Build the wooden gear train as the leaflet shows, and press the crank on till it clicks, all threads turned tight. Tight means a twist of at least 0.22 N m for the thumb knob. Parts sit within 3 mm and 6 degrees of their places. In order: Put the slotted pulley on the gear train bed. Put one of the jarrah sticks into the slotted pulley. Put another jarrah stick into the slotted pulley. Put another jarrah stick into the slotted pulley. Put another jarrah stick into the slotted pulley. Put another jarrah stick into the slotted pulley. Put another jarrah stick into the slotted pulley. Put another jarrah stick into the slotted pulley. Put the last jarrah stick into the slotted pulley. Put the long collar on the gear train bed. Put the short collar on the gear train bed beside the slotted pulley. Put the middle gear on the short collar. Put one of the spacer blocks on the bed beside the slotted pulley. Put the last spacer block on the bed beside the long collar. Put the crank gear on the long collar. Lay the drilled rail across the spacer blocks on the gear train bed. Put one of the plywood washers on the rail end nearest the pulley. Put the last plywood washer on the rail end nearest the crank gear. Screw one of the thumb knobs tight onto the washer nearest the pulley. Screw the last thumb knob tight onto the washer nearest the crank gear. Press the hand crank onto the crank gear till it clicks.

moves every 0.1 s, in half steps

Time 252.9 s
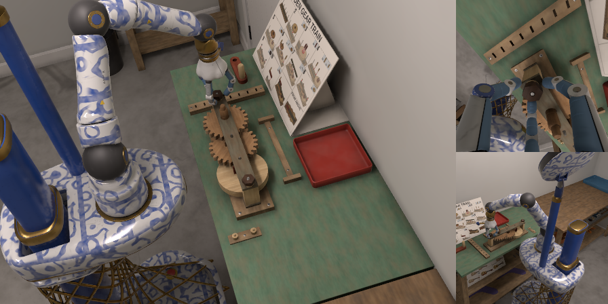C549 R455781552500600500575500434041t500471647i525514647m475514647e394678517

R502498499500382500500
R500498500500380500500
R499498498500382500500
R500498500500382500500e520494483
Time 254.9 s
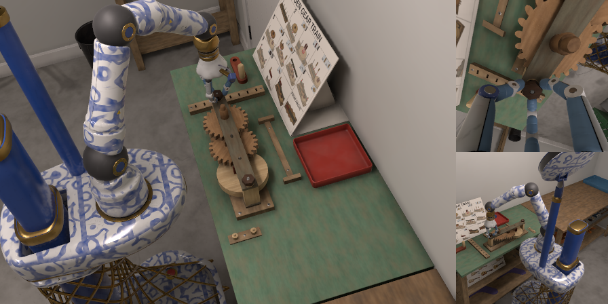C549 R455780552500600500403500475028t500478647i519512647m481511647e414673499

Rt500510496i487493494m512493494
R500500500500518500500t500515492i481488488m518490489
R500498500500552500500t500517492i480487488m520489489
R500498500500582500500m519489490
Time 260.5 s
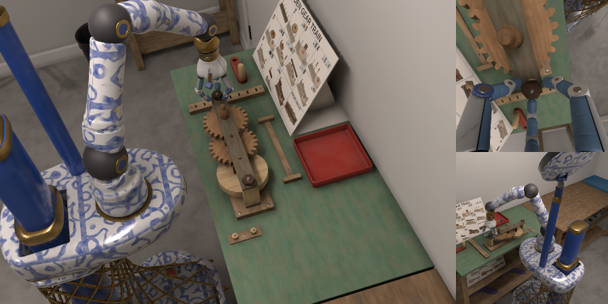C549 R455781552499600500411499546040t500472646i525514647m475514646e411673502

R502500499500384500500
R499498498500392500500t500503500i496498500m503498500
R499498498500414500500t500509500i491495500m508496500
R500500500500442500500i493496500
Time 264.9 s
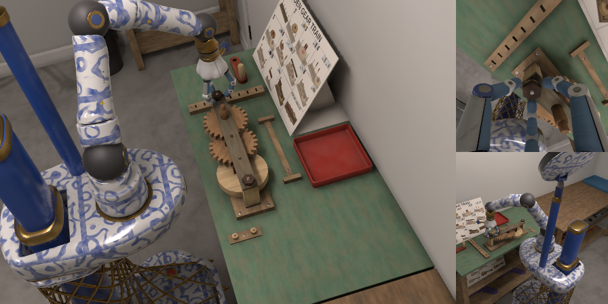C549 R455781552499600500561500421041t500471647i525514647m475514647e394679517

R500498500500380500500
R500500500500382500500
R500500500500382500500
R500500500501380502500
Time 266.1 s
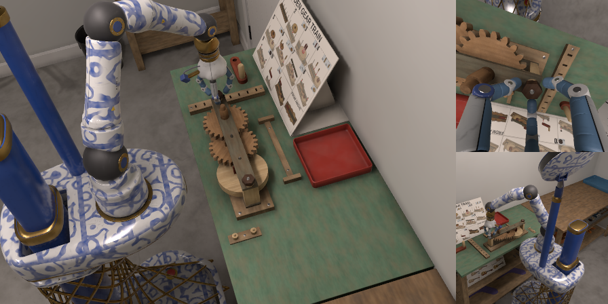C549 R455781552500600500500500600041t500471647i525514647m475514647e407673505

R499498498500380500500
R500498500500380500500
R500500500500382500500
R500500500500382500500
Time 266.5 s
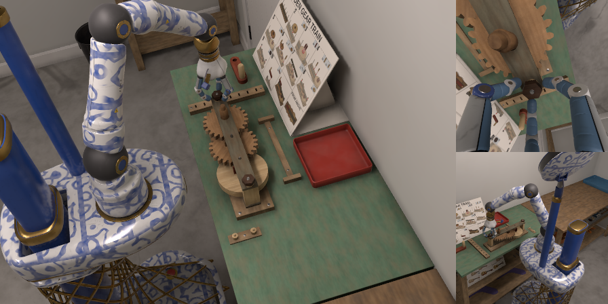C549 R455781552499600500417499556041t500471647i525514647m475514647e411673502

R500500500500382500500e511498492
R500498500500384500500t500502500i498499500m502499500
R500500500500402500500t500508500i494496500m507496500
R502500499500426500500t500509500i492496500m508496500
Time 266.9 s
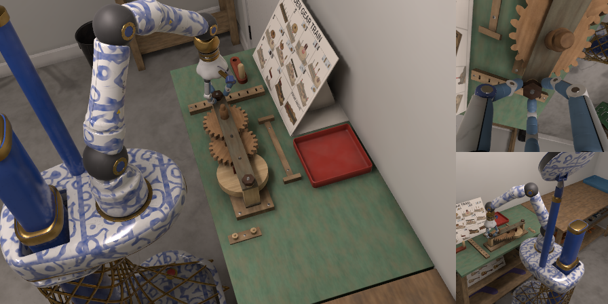C549 R455781552499600500401499484033t500476647i522512647m479512647e414673500

R499500498500456500500t500505499i494496498m507496498
R499500498500486500500t500509495i487492493m513492493
R500500500500522500500t500515492i480488488m520488488
R500498500500556500500t500516492i480489489m520489488
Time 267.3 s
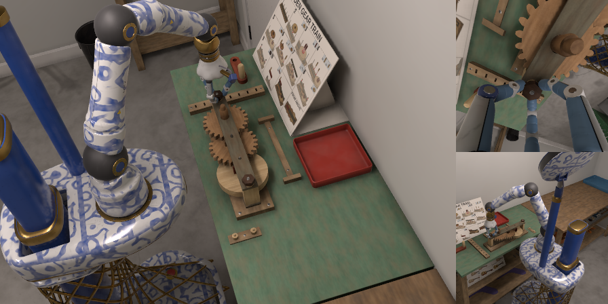C549 R455781552499600500402499482026t500479646i519510646m482510646e414673499

R500496500500586500500m519489489
R500496500500606500500
R500498500500616500500e479500516
R500498500500620500500
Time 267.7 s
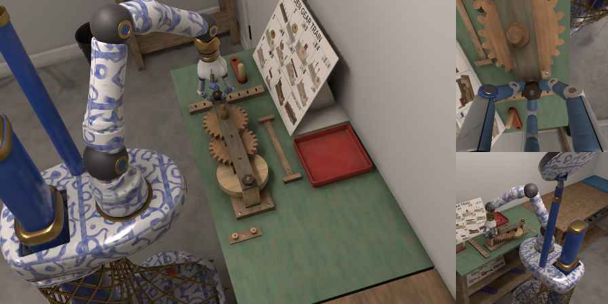C549 R455781552499600500417499555025t500479645i518510646m482510646e412673501

R500496500500620500500
R500496500500620500500
R500498500500620500500
R500498500500620500500
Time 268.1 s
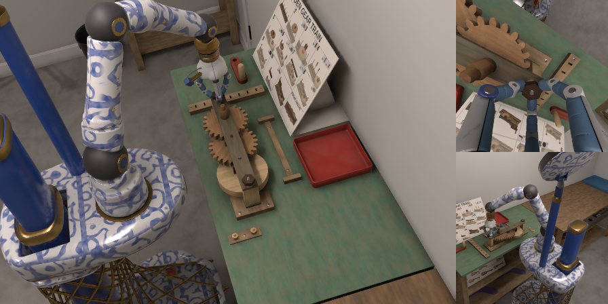C549 R455781552499600500489500599025t500479646i518510646m482510646e408673504

R500496500500618500500
R500496500500618500500e479506518
R500498500500620500500
R500498500500620500500
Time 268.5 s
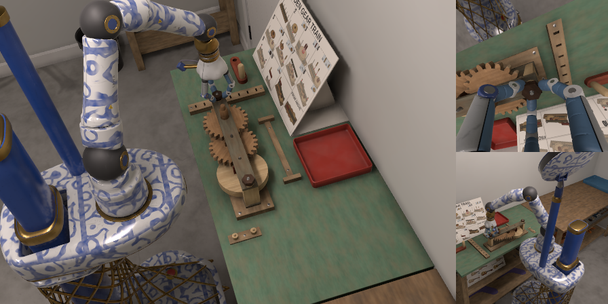C549 R455781552499600500568500573025t500479646i518510646m482510646e404674507

R500498500500620500500
R500498500500618500500
R500496500500618500500e474508522
R500498500500620500500i482489490m519489489
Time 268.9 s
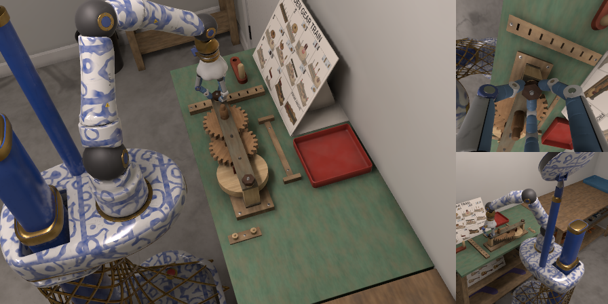C549 R455781552499600500600501506025t500479646i518510646m482510646e400675511

R500498500500620500500
R500498500500620500500
R500498500500618500500
R500498500500618500500e470518527
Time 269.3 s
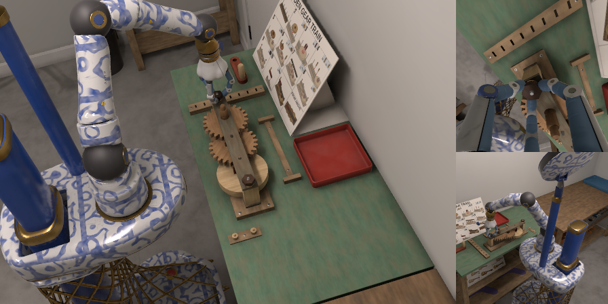C549 R455782552499600500561501421025t500479646i518510646m482510646e395678516

R500498500500618500500
R498498501499614498500t500513494i485490491m516490491
R500498500500598500500t500505498i493495497m507495497
R500498500500574500500t500499500i500499500m499500500
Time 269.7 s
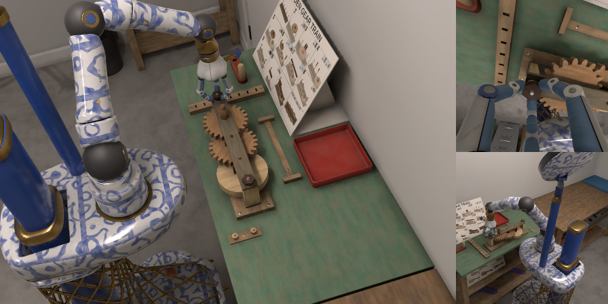C549 R455782552499600500490500401027t500478646i519510646m481510646e390682522

R500498500500544500500t500499500i501500500m499500500
Rt500498500i501501500m499500500
Rt500498500i501501500m499500500
Rt500496499i502502499m497501499
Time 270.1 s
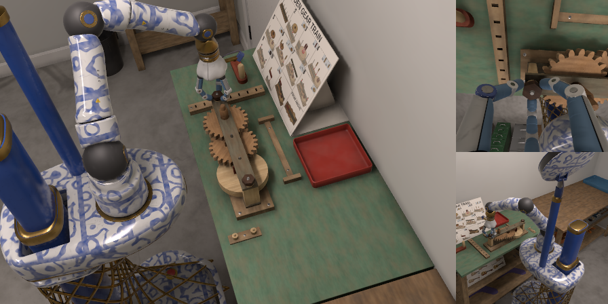C549 R455781552499600500477500403032t500476646i521511646m479512646e388683523

Rt500497500i502502499m497501499
Ri502502500m497501500
R500498500500492500500t500499501i502502501m498502501
R500498500500464500500t500498501i502501501
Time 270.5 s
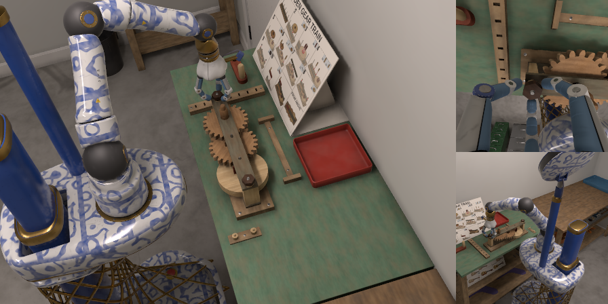C549 R455781552499600500482500402038t500473646i523514646m476513646e389683523

R500500500500434500500m499501501e513490488
R502500499500406500500i502501500m499501500
R500500500500390500500
R499498498500384500500
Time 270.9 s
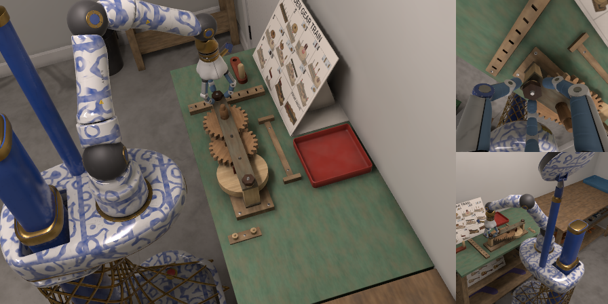C549 R455781552499600500540500408041t500471647i525514646m476514647e393680518

R500498500500382500500
R500498500500382500500e523486478
R502500499500382500500
R499500498500382500500
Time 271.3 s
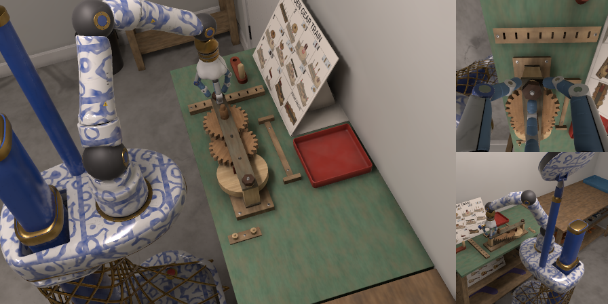C549 R455781552500600500598500481041t500471647i525515646m475515646e398676513

R502498499500382500500
R502498499500382500500
R500500500500382500500
R500500500500384500500e516496488
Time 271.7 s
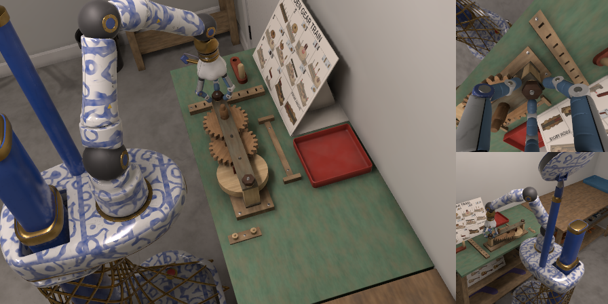C549 R455781552500600500579500562041t500471647i525515646m475515646e403674508

R500500500500384500500
R500500500498382501500
R500500500498382501500
R500498500500382500500
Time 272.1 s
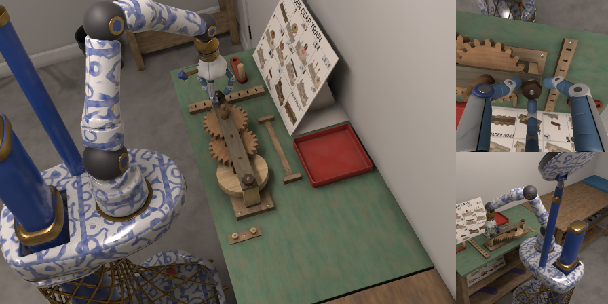C549 R455781552500600500505500600041t500471647i525515646m475515646e407673506

R500498500500382500500
R500500500500384500500e513498490
R500500500500392500500t500504500i497498500m503498500
R499500498500412500500t500510500i492495500m508495500
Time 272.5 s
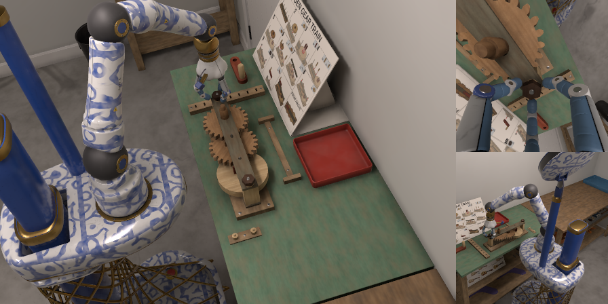C549 R455781552500600500437500578040t500472647i525514646m476514646e410673503

R500498497500438500500t500511500i490494500m509494500
R500500500500470500500t500503499i496498499m504497499
R498500501500500500500t500507496i491495495m510494494
R500500500500536500500t500513492i484491490m518491489
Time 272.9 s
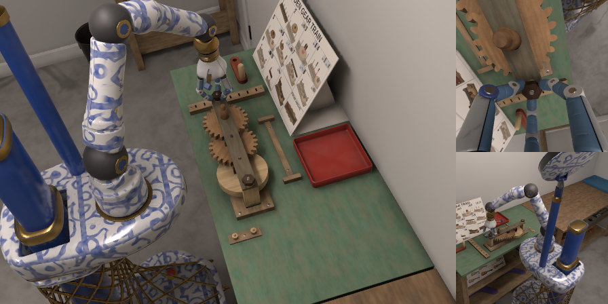C549 R455781552500600500421500562026t500479646i519510646m481510646e411673502

R500498500500566500500i485492491m516492491
R500498500500594500500t500510496i489494494m512493494
R500498500500610500500t500511495i487493493m513492493e481504514
R500498500500616500500t500512494i485492492m515491491
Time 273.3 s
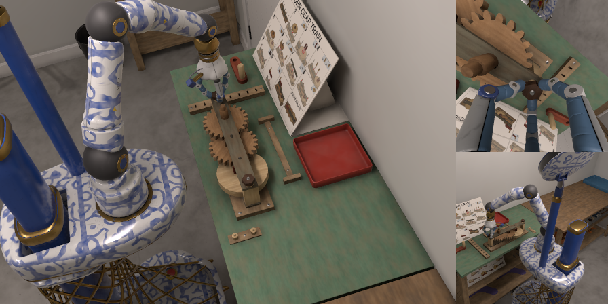C549 R455782552500600500478500598025t500479646i519510645m482510645e409673504

R500498500500618500500t500514493i482491490m517490490
R500498500500620500500
R500496500500618500500m517490490
R500496500500618500500e478504517
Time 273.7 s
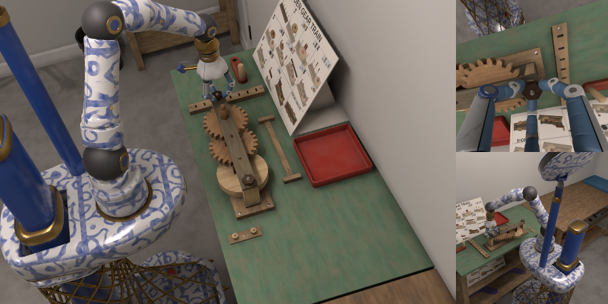C549 R455782552499600500560501580025t500479645i518510645m482510645e405674507

R500498500500618500500
R500498500500618500500
R500496500502618499500
R500498500500618500500e474508519
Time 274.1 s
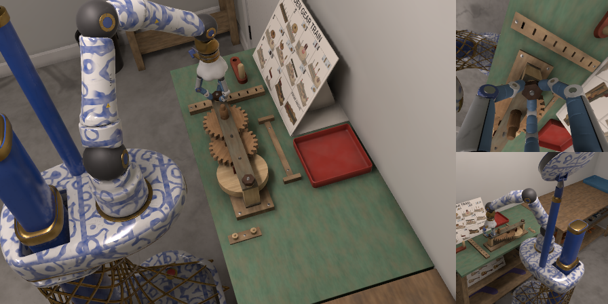C549 R455782552499600500600501506025t500479645i518510645m482510645e401675510

R500498500500618500500
R500496500500618500500
R500496500499618498500
R500498500500618500500e470516527
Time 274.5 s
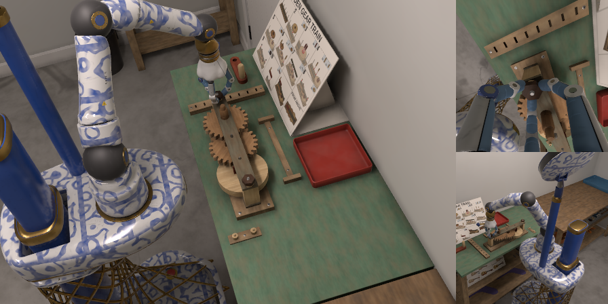C549 R455782552499600500571500429025t500480645i518510645m482510645e396678515

R500498500500618500500
R500498500500618500500
R500498500500608500500t500509496i489494495m512493494
R500496500499588498500t500502499i497498499m503498499
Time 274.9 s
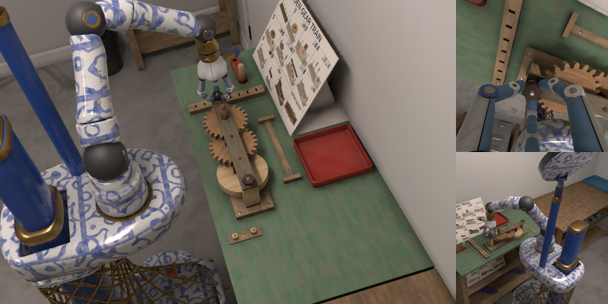C549 R455782552499600500498500400025t500479645i518510645m482511645e391682521

R500498500499562498500t500499500i501500500m499500500
R500498500500532500500t500499500i501501500m499500500
Rt500498500m499500500
Rt500498500i501501500m498500500
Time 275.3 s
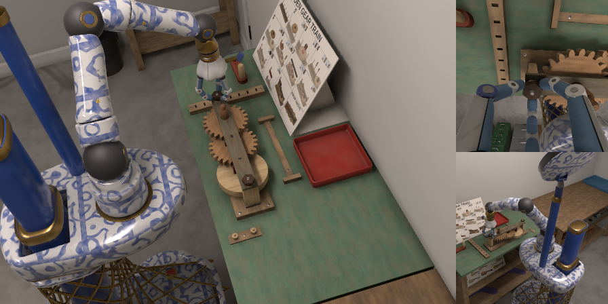C549 R455782552499600500477500403030t500477646i521511646m480512646e388683523

Rt500497500i502502500m497501500
hold
R500500500500498500500t500497500m498501500
R500500500500476500500i502501500m498501500
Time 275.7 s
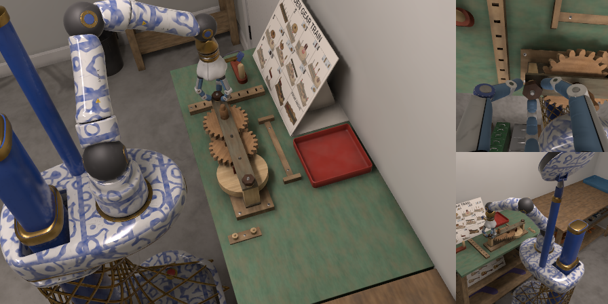C549 R455782552499600500479500402036t500474646i522513646m477513646e389683523

R500500500500446500500t500498501i502501501
R500500497500414500500t500498501i502501501m498501501e517484482
R502498499500394500500
R500498500500384500500i501501500
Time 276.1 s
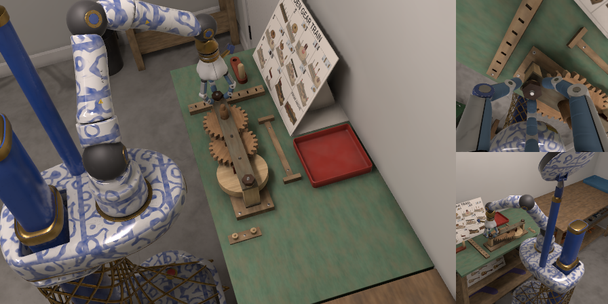C549 R455782552499600500532500405040t500472647i524514647m475514647e392680519

R500498500500380500500
R500500500500382500500
R500500500500382500500
R500498500500382500500e522490479
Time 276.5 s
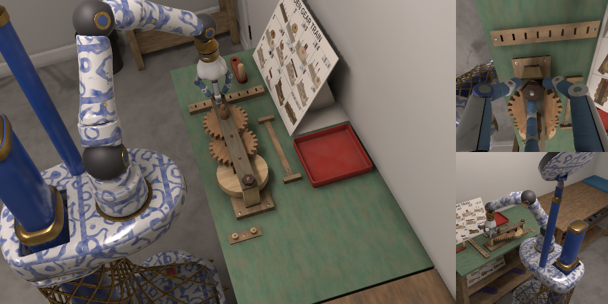C549 R455782552500600500596500474041t500471647i525514646m475514647e398676513

R502498499500382500500
R500500500500380500500
R500500500501382502500
R500498500501380502500
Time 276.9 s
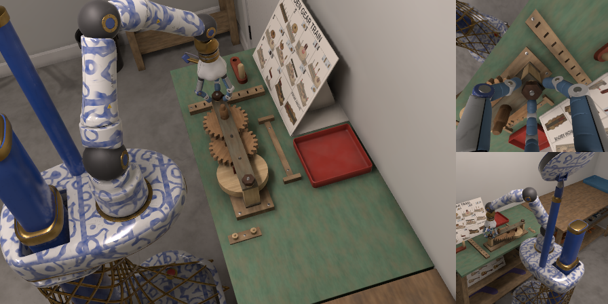C549 R455782552499600500583500556041t500471647i525514646m475514647e403675509

R500498500500382500500e515496486
R500500500500380500500
R500500500500380500500
R502498499500380500500
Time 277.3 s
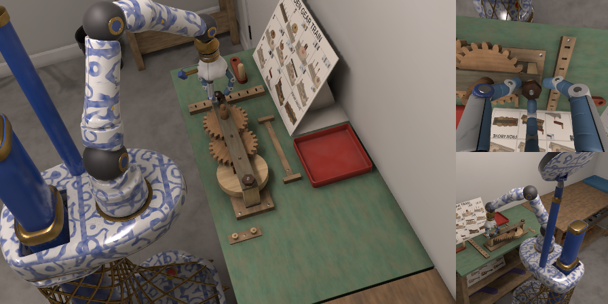C549 R455781552499600500510500599041t500471647i525515646m475514647e407674506

R499498498500382500500
R498500501500382500500
R500500500500380500500
R502500499500380500500e511498492
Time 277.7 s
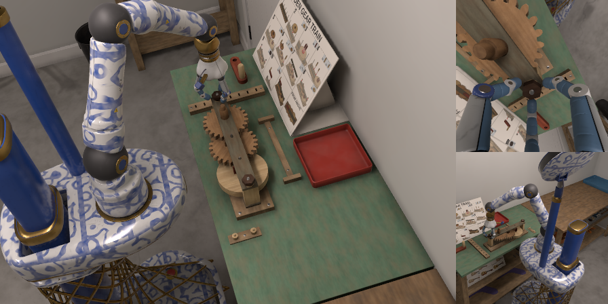C549 R455781552499600500431499572041t500471647i525515646m475514647e411673502

R499500498500382500500
R498500501500382500500
R502500499500386500500t500502500i499499500m502499500
R502500499500402500500t500507500i494496500m507496500
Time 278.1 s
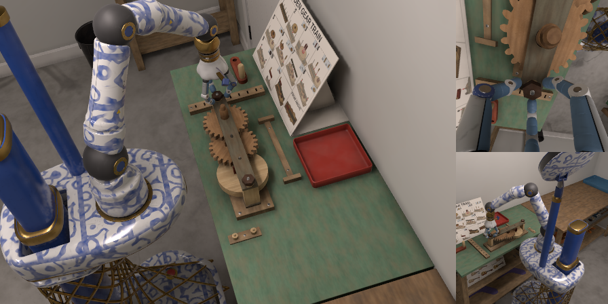C549 R455781552499600500400499506040t500472647i525514646m475514647e414673500

R500500500502426499500t500511500i490494500m510495500
R498498501502456499500t500504499i495497499m506497498
Rt500508496i489494495m512493494
Rt500514493i483490490m518490489
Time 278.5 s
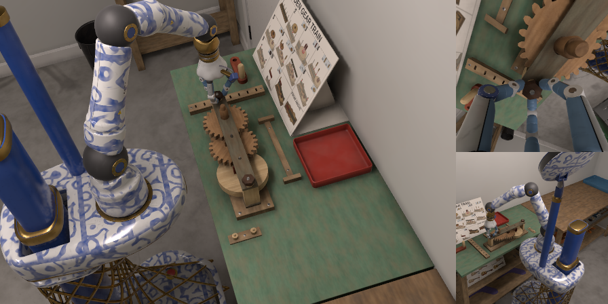C549 R455781552500600500404500471027t500478646i519511647m482511646e415673499

R502498499500502500500t500511495i487492493m513492493
R502498499500524500500
R500498500500554500500
R500498500500584500500
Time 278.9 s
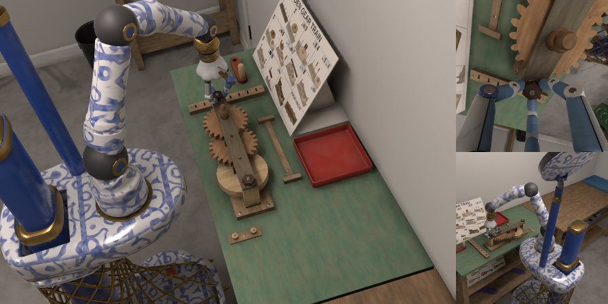C549 R455782552500600500400500496026t500479646i519510646m482510646e414673499

R500498500500604500500t500511495i485491492m514491492e481500514
R500498500500614500500t500513494i483490490m516490491
R499498498500616500500t500515493i481489489m518488490
R499498498500616500500
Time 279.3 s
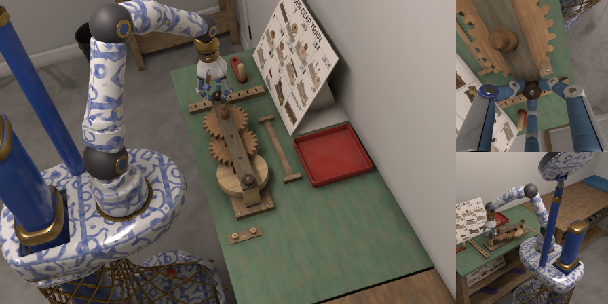C549 R455782552500600500429500570025t500479646i518510646m482510646e411673502

R500498500500616500500
R500498500500616500500
R499498498500616500500e480504517
R499498498501618502500
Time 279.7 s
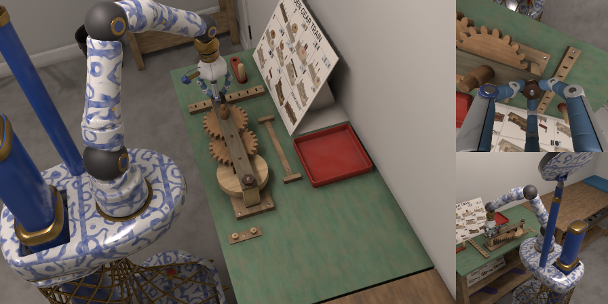C549 R455782552500600500494500600025t500479646i519510646m483510646e408673505

R499498498501618502500t500511495i486492493m512491493
R500498500500616500500i485493493m513490493
R498498501500612500500t500513493i481492490m514487491
R497498502500596500500t500515492i477493488m514485490
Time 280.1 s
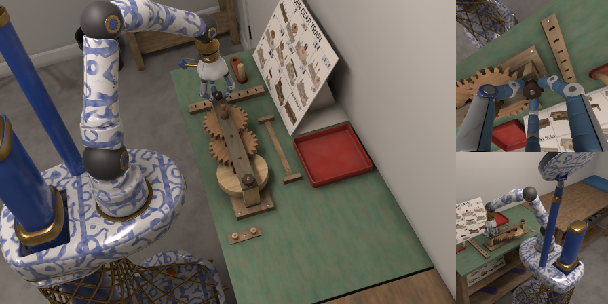C549 R455782552500600500576500565026t500478646i522507646m485513645e404674508

R497498502500574500500t500516493m513484491e482504513
R497498502500544500500i476495488m512483490
Ri476496489m511482491
Ri475497489m510480491
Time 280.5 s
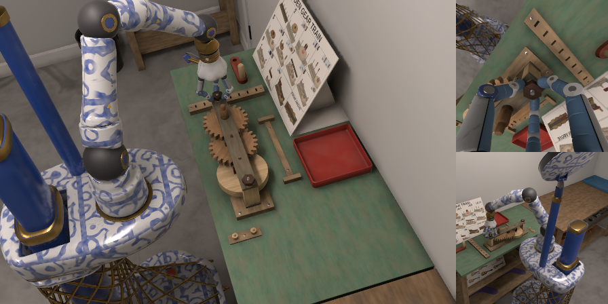C549 R455782552499600500590501544027t500478646i522506646m485514646e402675509

hold
Rt500514494i479497491m509482492
Rt500506498i492499497m505493497
Rt500499500i502500500m501500500
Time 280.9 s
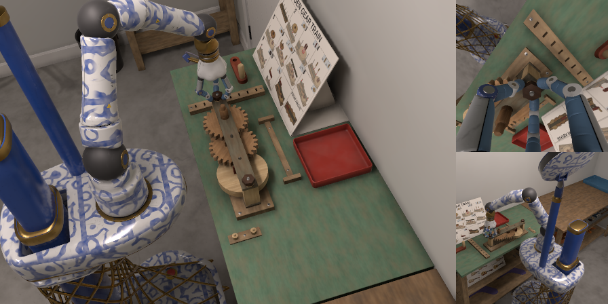C549 R455782552500600500590501544028t500477646i520507646m483515646e402675510

Rt500499500i503501500m501500500
Rt500499499i503501500m500500499
Rt500498499i502502500m499500499
Rt500496499i504503500m496501499
Rt500495500i503505500m492501500
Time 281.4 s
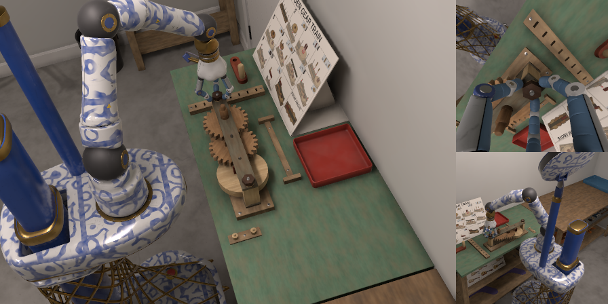C549 R455782552500600500590500543033t500474646i524508646m483516646e402675509

Rt500497501i502505501m492499501
Ri500504501
Rt500499501i500503501
hold
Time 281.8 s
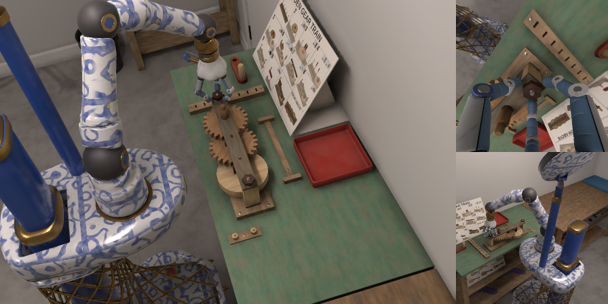C549 R455782552500600500590501543043t500470647i526514647m475516646e402675509

hold
R502470506500504500500
R508448517500508500500t500503500i497499500m502498500
R519468548500522500500t500506500i495498500m504497500
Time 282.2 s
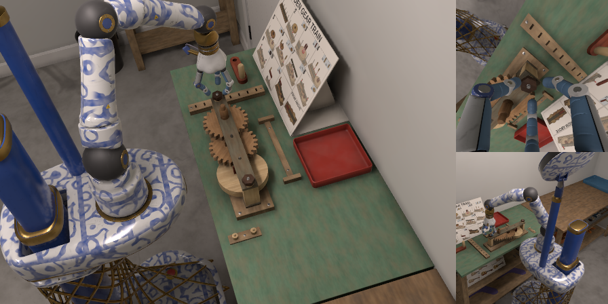C549 R456775555500600500592500539041t500472647i525514647m475515647e402674508

R531506582500536500500
R537528602500544500500t500502499i497498499m502498499
R536532605500544500500t500507497i490494496m509495496
R538532604502544499500t500501500i499499500m501499500
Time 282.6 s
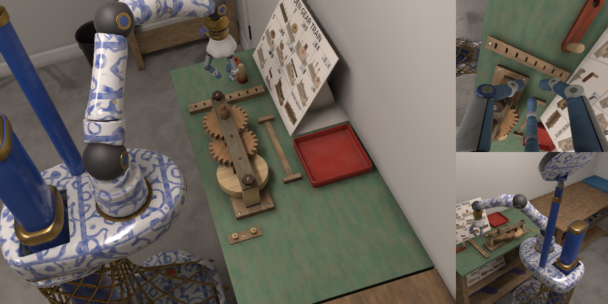C549 R463779573499600499599501513030t500477646i519511646m480511645e406686524

R539532606502546499500
R540532603503546500500
R537534600504544499500
R528538574503532498500i501501500
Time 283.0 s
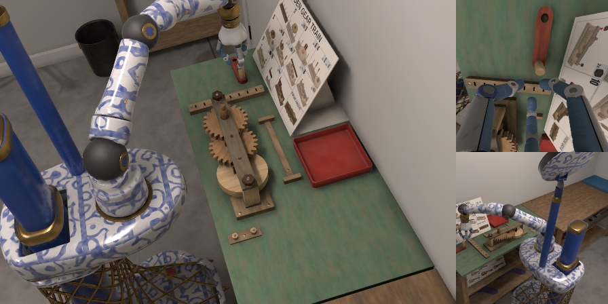C549 R472787596499600499598501478030t500477646i520511647m479512646e416707537

R516536545502520499500
R508522521503510500500
R504510509
hold
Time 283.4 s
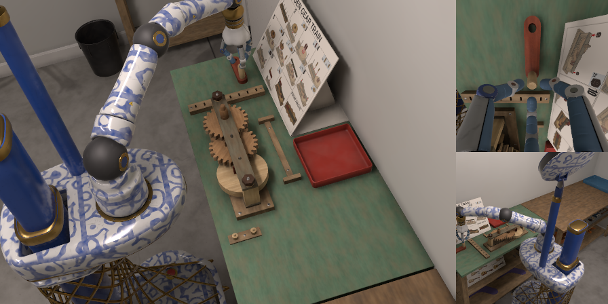C549 R473791600499600500596501472031t500477647i521512646m479512646e420716540

hold
R502514499
R500528500
R500534500
